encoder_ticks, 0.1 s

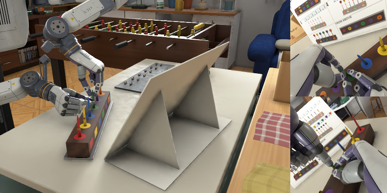R joints -7 -1 -54 106 -65 -48 138, 439 128 73, 62 73 -28, 76 -65 0, 0, tips 15 37 125, 16 55 126, 7 45 62, -10 43 56, -22 41 51. L joints 96 32 -117 130 50 -94 133, 443 137 107, 2 1 -100, -87 -50 -2, 0, tips 16 -38 124, 17 -55 125, 7 -44 66, -10 -41 59, -22 -41 54. Torso joints 656. Base. Camera 1098 -397 448, -58 71 -40, 78 63 0
1974,2034,1436,3259,1312,1503,3621,0,15,37,125,16,55,126,7,45,62,-10,43,56,-22,41,51,3144,2415,720,3525,2614,977,3558,0,16,-38,124,17,-55,125,7,-44,66,-10,-41,59,-22,-41,54,656,0,0,2048

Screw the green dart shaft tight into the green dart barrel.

1974,2033,1436,3258,1311,1503,3622,0,16,50,121,18,42,122,7,45,62,-10,43,56,-21,41,52,3155,2434,703,3541,2581,1016,3511,0,16,-42,123,17,-50,124,7,-44,66,-10,-41,59,-21,-41,54,656,0,0,2048
